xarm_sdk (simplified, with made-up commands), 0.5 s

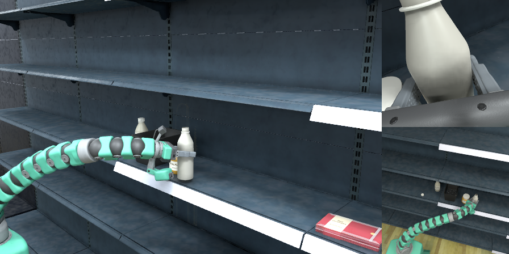R 522 -739 119, 83 -53 -18, -53 -85 1, 62. Camera -603 -1616 541, 77 60 -22, 61 -79 0
arm.set_servo_cartesian([521.7, -738.5, 119.0, 176.5, -79.5, -28.7])
arm.set_gripper_position(477)

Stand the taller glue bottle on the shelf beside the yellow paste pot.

arm.set_servo_cartesian([525.3, -742.1, 118.5, 173.1, -80.1, -25.9])
arm.set_gripper_position(455)
